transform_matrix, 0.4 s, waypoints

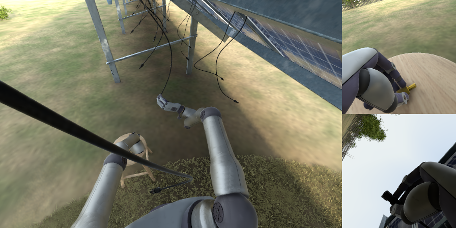R 736 -234 833, 94 26 21, -33 87 37, 10, tips 18 42 136, 24 69 138, 6 68 139, -13 62 134. L 664 93 470, 39 -7 -92, -35 -94 -7, 9, tips 17 -38 136, 24 -64 138, 6 -64 138, -11 -28 75. Camera 44 -30 1444, 63 -26 -73, -38 -93 0
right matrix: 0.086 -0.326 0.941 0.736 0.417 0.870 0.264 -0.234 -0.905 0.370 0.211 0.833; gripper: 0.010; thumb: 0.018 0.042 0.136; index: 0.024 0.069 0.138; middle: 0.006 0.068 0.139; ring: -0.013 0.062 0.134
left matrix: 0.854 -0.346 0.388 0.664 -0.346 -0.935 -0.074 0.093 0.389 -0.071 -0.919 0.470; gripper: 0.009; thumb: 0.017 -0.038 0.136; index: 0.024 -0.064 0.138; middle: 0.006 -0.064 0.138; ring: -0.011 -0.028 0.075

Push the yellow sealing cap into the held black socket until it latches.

right gripper: 0.000; thumb: 0.021 0.071 0.123; index: 0.022 0.048 0.130; middle: 0.005 0.056 0.133; ring: -0.013 0.061 0.134
left matrix: 0.763 -0.533 0.365 0.661 -0.516 -0.843 -0.152 0.095 0.389 -0.072 -0.918 0.471; gripper: 0.000; thumb: 0.017 -0.044 0.134; index: 0.024 -0.061 0.137; middle: 0.005 -0.059 0.136; ring: -0.011 -0.027 0.071
